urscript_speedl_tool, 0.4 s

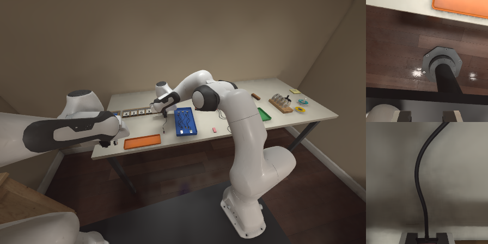R -151 685 841, -3 99 14, -98 0 -21, 17. L -351 516 398, 0 100 0, 93 0 36, 30. Camera 720, 0 68 73, 100 0 0

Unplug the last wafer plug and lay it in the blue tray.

speedl(in_tool([0.044, 0.000, -0.227, 0.00, 0.00, 0.00]), a=5) # right
rq_move(255) # right
speedl(in_tool([0.000, 0.000, 0.000, 0.00, 0.00, 0.00]), a=5) # left
rq_move(159) # left
